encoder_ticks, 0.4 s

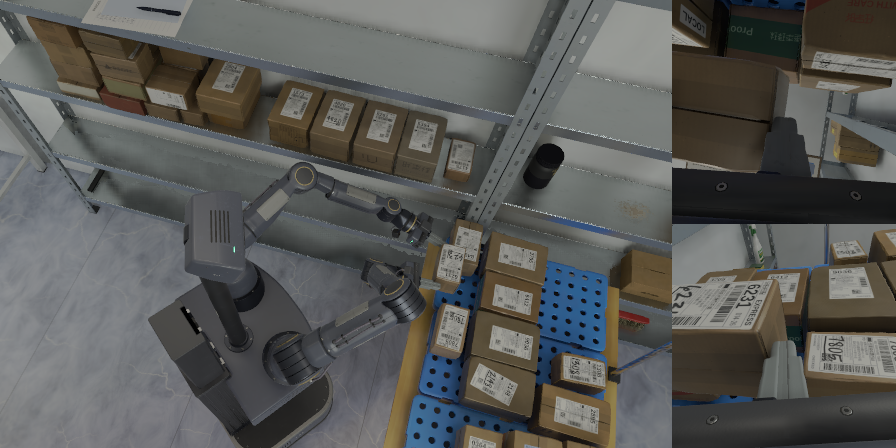R joints 3 56 18 110 51 -86 147, 576 -235 977, 71 -62 -34, -67 -74 -6, 0. L joints 7 80 42 61 19 16 -91, 695 -139 978, 43 -83 -34, 88 48 -6, 0. Torso joints 575. Base. Camera -111 -553 2583, 31 38 -87, 80 -60 2
2080,2688,2253,3295,2634,1069,3722,0,2124,2962,2527,2742,2269,2224,1010,0,575,0,0,2048

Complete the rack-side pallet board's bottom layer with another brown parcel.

2092,2768,2226,3262,2576,1065,3771,0,2137,3045,2554,2694,2246,2251,957,0,575,0,0,2048
